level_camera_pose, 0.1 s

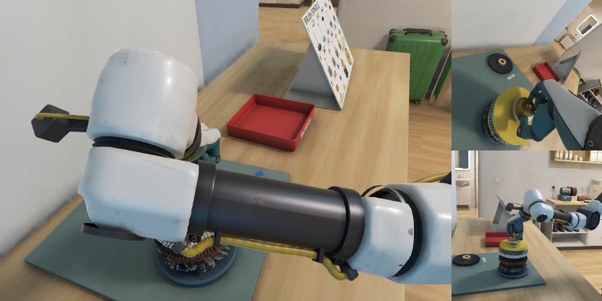R -79 301 300, -1 100 0, 5 0 100, 19, tips 17 22 107, 17 69 108, 6 44 70, -10 40 62, -21 40 56. Base. Camera 1250, -4 62 78, 100 6 0
R480575325499600500505500600019t500500500i500500500m500500500r500500500l500500500 B500500500

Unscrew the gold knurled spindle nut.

R480575325500600500458500591005t501514495i503485494m500500497r500500497l500501499
